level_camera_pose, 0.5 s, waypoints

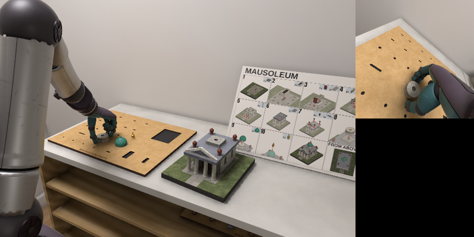R -270 457 898, 0 100 0, 51 0 86, 53, tips 15 13 124, 24 81 125, 6 81 125, -10 41 66, -22 39 60. Base. Camera 486, 0 40 92, 100 0 0
R432614474500600500551500586053t500500500i500500500m500500500r500500500l500500500 B500500500

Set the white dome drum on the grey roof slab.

R433614474500600500551500586035t500509500i500490500m500489500r500499499l501500500
